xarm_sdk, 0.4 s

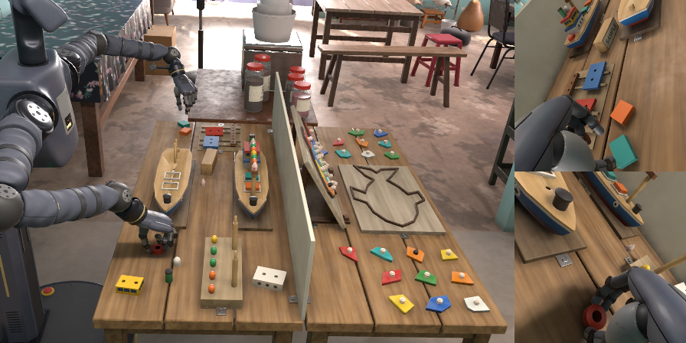R 380 -279 23, 0 0 -100, 90 43 0, 28, tips 15 24 124, 24 67 125, 6 67 125, -10 40 66, -21 39 59. L 446 568 73, 0 0 -100, -56 83 0, 18, tips 15 -24 124, 15 -71 125, 6 -43 74, -10 -40 66, -21 -39 59. Camera 467 -1463 914, 13 87 -48, 99 -11 6
right.set_servo_cartesian([380.1, -279.1, 22.9, 180.0, 0.0, 115.5])
right.set_gripper_position(247)
right.move_thumb(15.2, 24.4, 124.3)
right.move_index(23.6, 67.1, 125.5)
right.move_middle(6.0, 67.3, 125.1)
right.move_ring(-9.8, 40.2, 65.7)
right.move_little(-21.3, 39.0, 59.3)
left.set_servo_cartesian([446.1, 568.4, 73.3, -179.9, 0.1, -146.2])
left.set_gripper_position(158)
left.move_thumb(14.7, -23.8, 124.2)
left.move_index(15.2, -70.5, 125.4)
left.move_middle(6.3, -42.9, 73.8)
left.move_ring(-9.8, -39.9, 66.0)
left.move_little(-21.4, -39.3, 59.4)

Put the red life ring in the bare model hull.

right.set_servo_cartesian([387.2, -265.4, 84.0, 180.1, 0.1, 115.5])
right.set_gripper_position(65)
right.move_thumb(16.1, 41.7, 119.9)
right.move_index(22.6, 58.6, 123.1)
right.move_middle(6.0, 58.0, 122.1)
right.move_ring(-9.8, 40.5, 61.4)
right.move_little(-20.3, 40.0, 54.5)
left.set_servo_cartesian([446.0, 568.5, 73.4, -179.8, 0.1, -146.2])
left.set_gripper_position(162)
left.move_thumb(14.9, -23.7, 124.2)
left.move_index(15.1, -70.6, 125.4)
left.move_middle(6.1, -43.2, 73.8)
left.move_ring(-9.9, -39.9, 66.1)
left.move_little(-21.3, -39.3, 59.1)
